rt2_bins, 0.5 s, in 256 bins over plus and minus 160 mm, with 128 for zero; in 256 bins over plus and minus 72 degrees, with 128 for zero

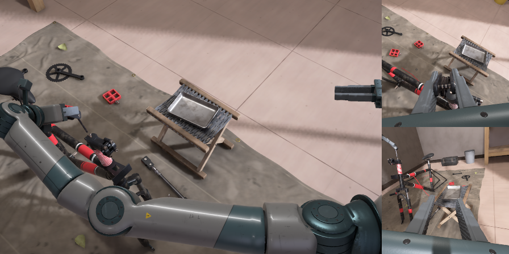R 649 -87 586, 33 91 -26, 85 -41 -33, 45. L 560 820 710, 64 -30 -71, -14 -95 28, 28. Camera -166 537 1596, 58 -7 -81, -11 -99 1

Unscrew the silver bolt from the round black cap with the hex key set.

0 128 128 128 128 128 128 166 128 126 120 126 126 122 255
